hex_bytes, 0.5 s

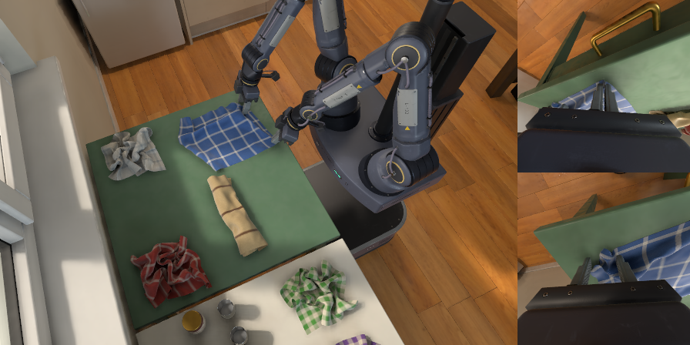R -87 1051 847, -23 97 -7, 27 0 -96, 47. L 27 1046 695, -47 88 7, -15 0 -99, 3. Base. Camera 1867, -3 88 48, 100 3 0

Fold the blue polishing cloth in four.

7FC7BB8027EE800805791800800800800800800F53800800800
